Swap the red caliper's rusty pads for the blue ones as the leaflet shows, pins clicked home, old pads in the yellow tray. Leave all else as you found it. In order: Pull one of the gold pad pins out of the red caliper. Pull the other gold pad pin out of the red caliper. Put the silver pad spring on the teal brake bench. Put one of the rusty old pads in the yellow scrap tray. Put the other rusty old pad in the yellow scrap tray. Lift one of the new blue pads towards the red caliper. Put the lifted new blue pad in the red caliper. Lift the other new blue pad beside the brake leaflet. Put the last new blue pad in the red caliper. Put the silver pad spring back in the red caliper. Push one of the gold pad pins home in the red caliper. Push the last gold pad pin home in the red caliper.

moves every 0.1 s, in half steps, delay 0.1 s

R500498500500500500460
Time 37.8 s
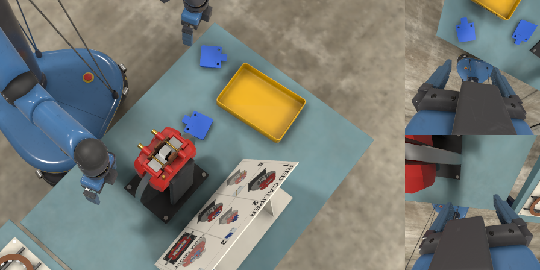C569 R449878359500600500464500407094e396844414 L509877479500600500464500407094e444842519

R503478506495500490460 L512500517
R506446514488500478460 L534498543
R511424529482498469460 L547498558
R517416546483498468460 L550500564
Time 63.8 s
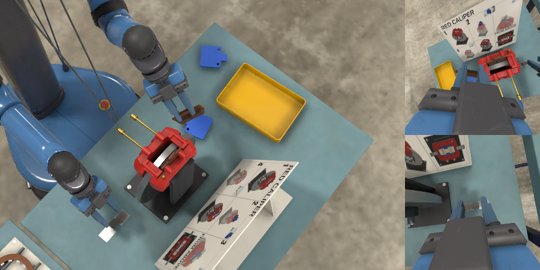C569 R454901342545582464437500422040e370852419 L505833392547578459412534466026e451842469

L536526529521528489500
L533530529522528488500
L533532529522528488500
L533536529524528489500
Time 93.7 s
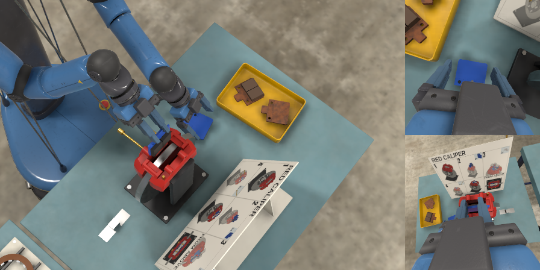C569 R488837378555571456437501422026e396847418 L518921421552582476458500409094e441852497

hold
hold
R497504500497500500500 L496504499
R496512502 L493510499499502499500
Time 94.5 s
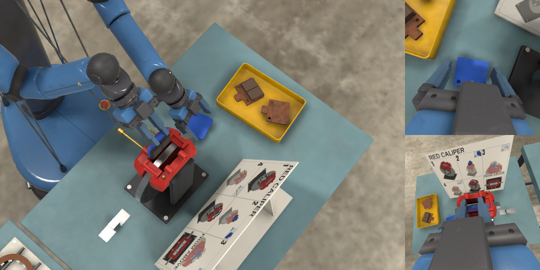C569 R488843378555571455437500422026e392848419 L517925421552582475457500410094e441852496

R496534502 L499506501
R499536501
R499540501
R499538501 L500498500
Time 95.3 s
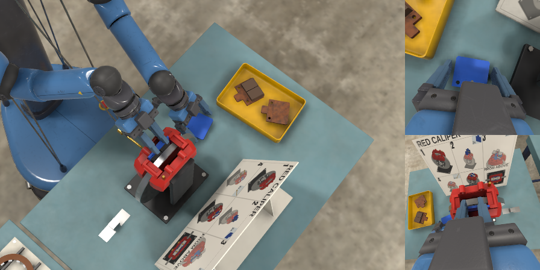C569 R488858379555571455437500422026e384850420 L517927421552582475457500410094e441851496

hold
L500500500500500500471
hold
hold
hold
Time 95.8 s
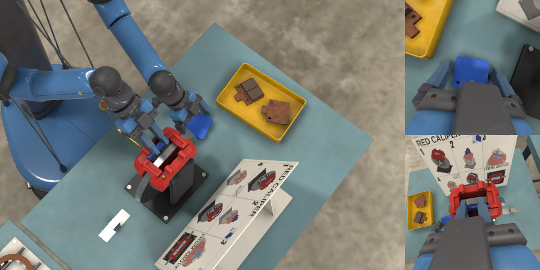C569 R488858379555570455437500422026e384850421 L517927421552582475457500410094e441851496

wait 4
R500500500500500500518 L500498500500500500490
L500498500500500500490
L500498500500500500490
hold
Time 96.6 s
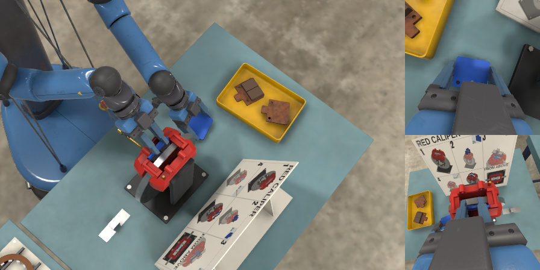C569 R488858379555570455437500422026e384850421 L517927421552582475457500410078e441851496

hold
R500500500
hold
hold
R503478503499500499500 L502476504499502501500
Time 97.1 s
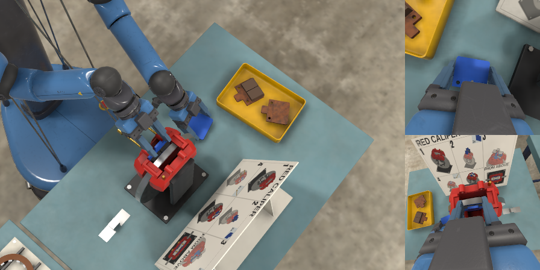C569 R488859379555570455437500422044e384850421 L517927421552582475457500410078e441851496

R510438510494498497500 L506434508496504504500
R523430519486492495500 L515418519489506509500
R539456531477488489500 L525430535479510516500
R551482540471484487500 L541446538477514522500
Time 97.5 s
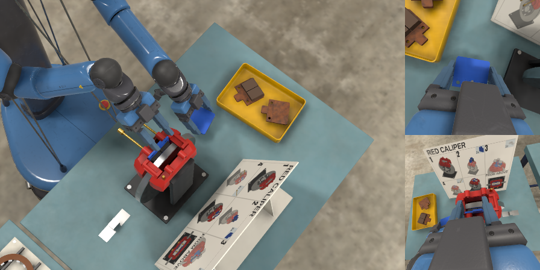C569 R490849381558567453439498421044e388849421 L518916423548583470455494411078e439852500

R556492542470484485500 L558448532480516525500
R559500542470484485500 L573446519482516527500
R559506542471484484500 L584446505488516530500
R559510545471484484500 L585446492495514531500
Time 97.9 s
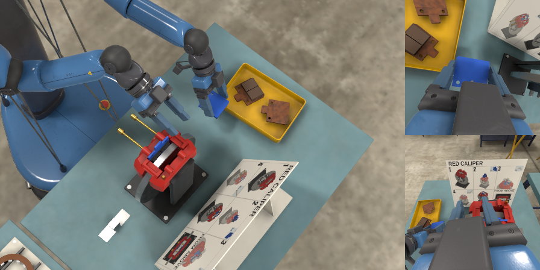C569 R504847391571546447449484416044e388849425 L532903430524584451448469421078e452850498

R559514548470482485500 L577440476500512533500
R557514551470482485500 L558434464502510535500
R554514551471484484500 L538430454507508537500
R551514551471484484500 L511428442511506535500
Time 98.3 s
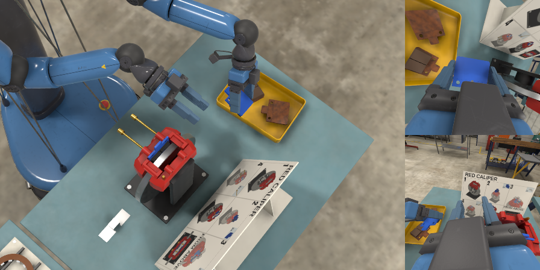C569 R516849400581528448456471415044e390849426 L546892425501586449450456425078e473841489

R548512554470484485500 L487426432512504534500
R544512552471484487500 L471430429512502531500
R538510550476484488500 L467434433512502528500
R529508539481488491500 L472448451511502521500
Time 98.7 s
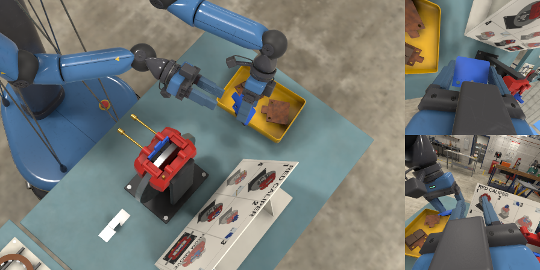C569 R528853413589506455462456419044e396847429 L544875409474587458461451422078e491821473

R519504526487492493500 L482468472506500514500
R508502515 L491484486503500508500
R500498506499498499500
hold
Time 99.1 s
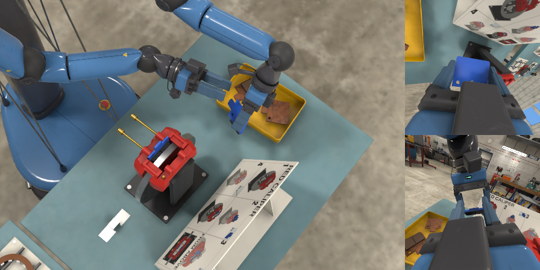C569 R531854418591499460464451420044e399846430 L541870404466586462465451420078e494816469

R499498499
hold
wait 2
R499498499
hold
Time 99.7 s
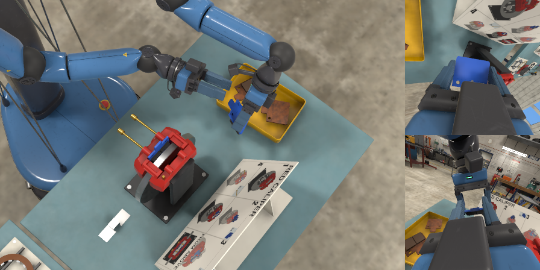C569 R531853418592499460465451420044e399846430 L541869403466586462465451420078e494816469

hold
hold
R505506491
R514516483
R516520480
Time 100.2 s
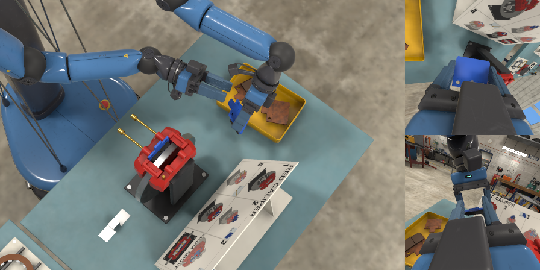C569 R532854416592499460464451420044e399845430 L541869404466586462465451420078e494816469

R516520480
R512516484
R508510491
R503504497
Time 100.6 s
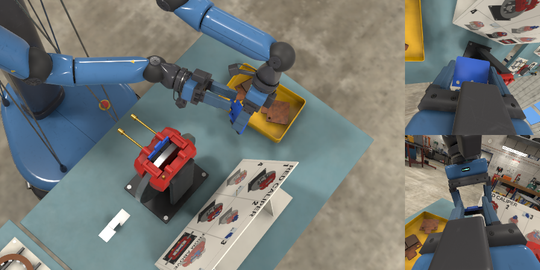C569 R536859412592499460465451420044e404843429 L541869403466586462465451420078e494816469

hold
hold
R499500501501500501460
R499500501501500501460
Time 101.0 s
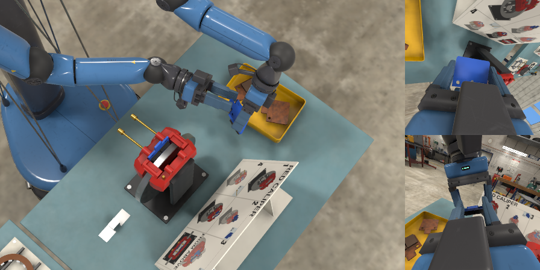C569 R536859412592499460465451420044e404843429 L541869404466586462465451420078e494816469

R499498501500500500460
R500498500500500500464
R499498499
hold
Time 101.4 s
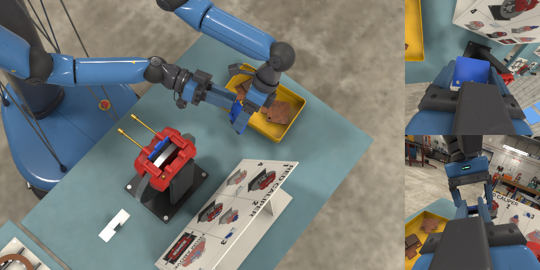C569 R536859412592500460465451420026e404843429 L541869403466586462465451420078e494815469

hold
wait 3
L499498501499500499516
hold
hold
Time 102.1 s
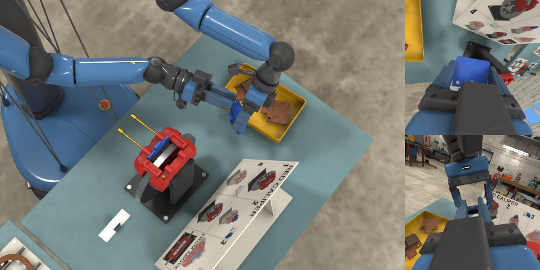C569 R536859412592500460465451420026e404843429 L541869403466586462465451420078e494816469

R500498500
hold
R500496500499500499500
R499496501
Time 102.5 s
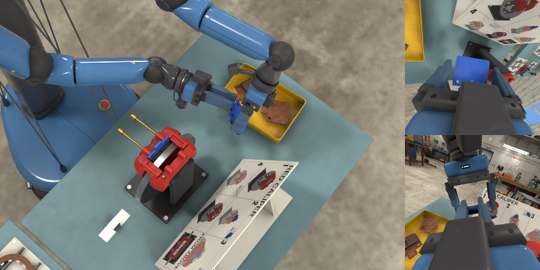C569 R536859412592500460465451420026e404843429 L541869404466586462465451420094e493816469

hold
L504486507
L515462517
R493486493504504501500 L518448519
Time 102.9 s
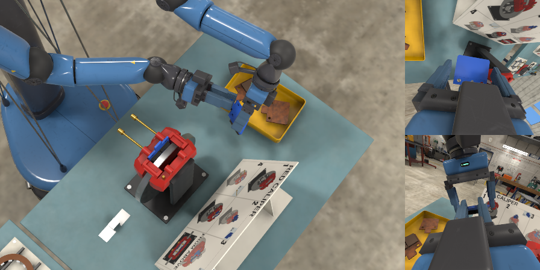C569 R536859412592500460465451420026e404843429 L542867405467586462465451420094e494816469

R480468478511508505500 L515450517
R471456470517510508500 L509456514
R463446460523514511500 L505468510
R458440455527516512500 L502484504
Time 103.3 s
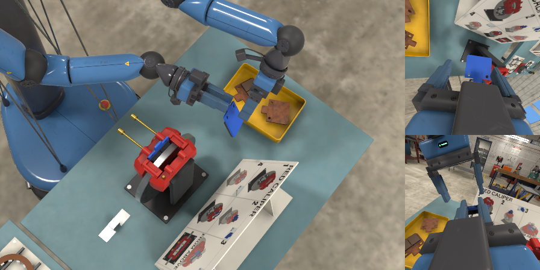C569 R531852407589509455462458417026e400845428 L545857408467586462465451420094e496814471

R455440452529516513500
R453444450530518515500
R453450448530518515500
R450456448529518513500
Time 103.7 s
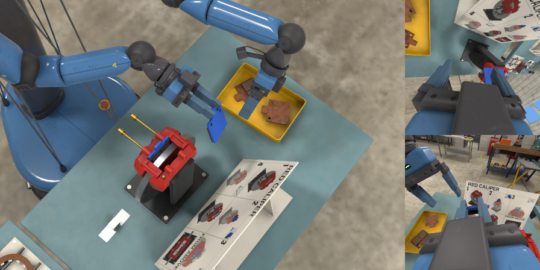C569 R520839395579533448455475414026e398846425 L546856408466586462465451420094e496814471

R447464445529518513500
R446472444530518515500
R443484444530518515500
R442496445530518515500
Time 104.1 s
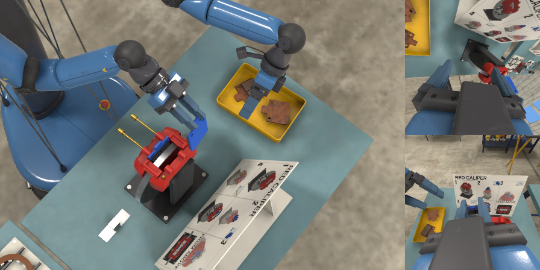C569 R510833385569551449448487416026e401845422 L545856408466586462465451420094e496814471

R443504447529518513500
R446508449527516512500
R458510460521512509500
R475506477513508507500
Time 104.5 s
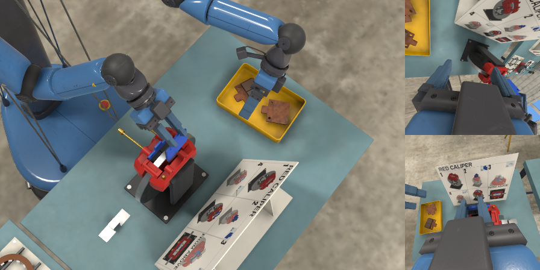C569 R498835374558568455439499421026e402844416 L546856408466586462465451420094e496814471

R488502489504506504500
hold
hold
hold
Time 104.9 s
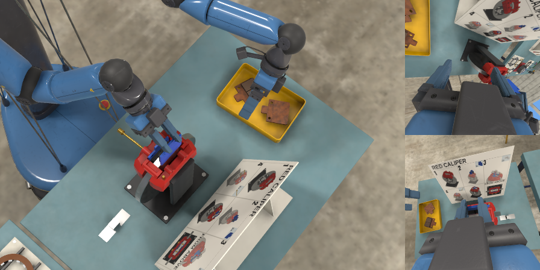C569 R496836372555571456437500422026e403843414 L545856408466586462465451420094e496814471

R497500500
R497510500
R497522500500500497500
R497532500
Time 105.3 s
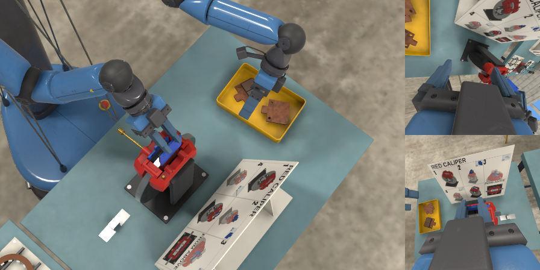C569 R496838372555570456437501423026e401844415 L545856408466586462465451420094e496814471

R499536501
R500534500
R500532500
R501532499
